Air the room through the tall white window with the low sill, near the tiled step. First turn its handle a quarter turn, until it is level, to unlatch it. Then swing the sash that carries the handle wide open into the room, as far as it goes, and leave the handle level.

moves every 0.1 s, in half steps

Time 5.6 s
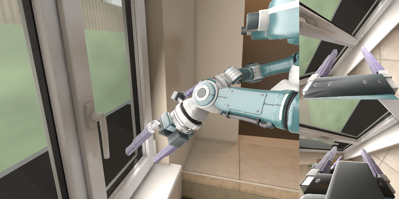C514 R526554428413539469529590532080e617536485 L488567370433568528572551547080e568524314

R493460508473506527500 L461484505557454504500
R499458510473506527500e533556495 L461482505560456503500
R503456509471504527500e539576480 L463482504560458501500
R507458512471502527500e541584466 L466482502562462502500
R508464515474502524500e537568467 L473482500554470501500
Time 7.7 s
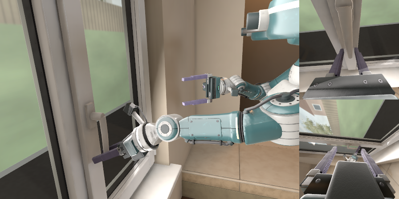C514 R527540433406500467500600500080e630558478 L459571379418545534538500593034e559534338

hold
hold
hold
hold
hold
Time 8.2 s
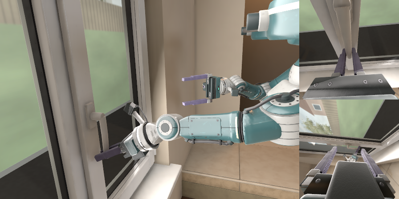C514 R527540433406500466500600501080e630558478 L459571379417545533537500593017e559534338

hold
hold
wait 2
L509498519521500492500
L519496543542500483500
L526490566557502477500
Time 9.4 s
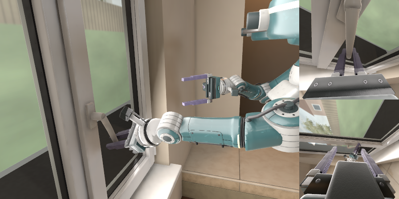C514 R527540432406500466500600500080e629558478 L465566393427537558528439574019e560537339

L524438566561502478500
L520432558563502479500
L517428549562504481500
L515424542562502481500
L511420534562502481500
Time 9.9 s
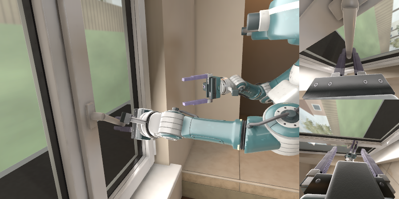C514 R527540432406500466500600500080e629558478 L469554403433519571512408536018e561540341

L509418526560502480500
L505416518560502482500
L502408509555500483500
L510428501534494491500
L525454495512488501500
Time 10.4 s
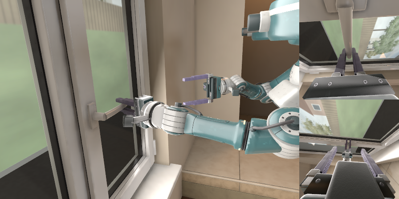C514 R528540433406501466501600500080e630558478 L472541406432501574496400498017e562542338

L537470496505488506500
L540472499505490506500e501450442
L534478500503492503500e500446456
L527482500502490501500e498454472
L540484499501484502500e504466474
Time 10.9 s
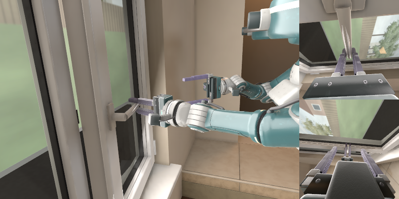C514 R528540432406500466500600500080e630558478 L482541404424500565499400499017e564531324

L563486498499476504500e507480477
L584488500499470504500e503490490
L588490505499472502500e495500509
L571490508499478502500e491510522
L543490509499484502500e490514528
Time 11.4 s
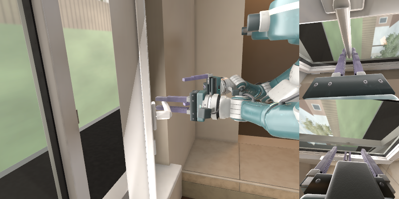C514 R528540433406501466501600500080e630558478 L504541402410501543499400500017e564530322

L517490507499490502500e492508521
L499490504e497504512
Le499500504
hold
L494498505499498502519
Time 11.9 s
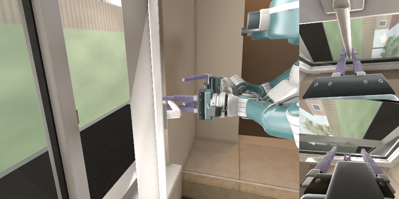C514 R527540432406500466500600500080e630558478 L507541403408501540499400500017e564531324

hold
hold
L496498505499500502500
hold
hold
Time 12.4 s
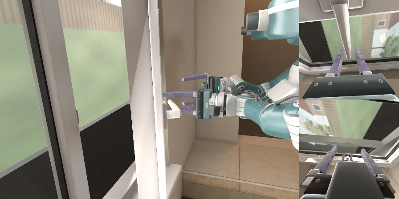C514 R527540433406500466500600500080e630558478 L506540403408500540500400500036e563532325

R501500498500500500460 L501502496500498500524
R497500476500498500460 L516502488500500500500
R491500445500496500460e479526452 L537500475500502500500e512492472
R483502416500494500500e469536420 L551500448500504500500
R476504397500492500460e463534399 L554500422
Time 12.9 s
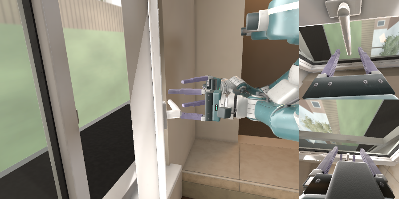C514 R525540423407500464500600500070e625562469 L513541398409500540500400500060e566530318

R468502390500490500465e459520398 L541500406500504500500
R460502394500488500500e457502406 L522500398500504500500
R448500401500488500500e452484415 L498500395500504500500
R439500409500488500500e445464432 L479500396
R441500430500490500500 L463500401500504500500
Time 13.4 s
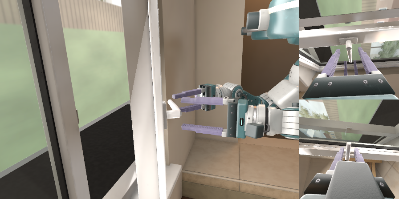C514 R513541395411500454500600500035e613561445 L516541371410500543500400500060e588521296

R450500456500492500466 L450500410
R468500480 L435500416500502500500
L427500424500502500500
R498506501 L445502446
L478500477
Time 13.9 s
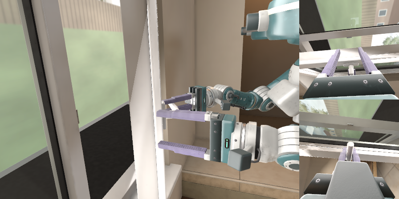C514 R506540389413499451499600500017e607554442 L500541350411500546500400500060e595517293

hold
hold
L500500500
hold
hold
hold
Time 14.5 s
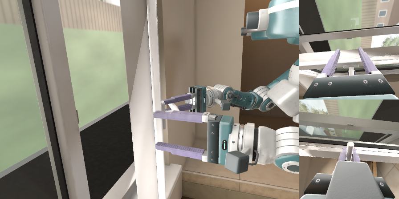C514 R506540389413499451499600500017e606554442 L500541350411500545500400500060e594517293

Re505506489
Re508510479
Re509510478
R513506504501496498500
R536504506500490500500e518522522
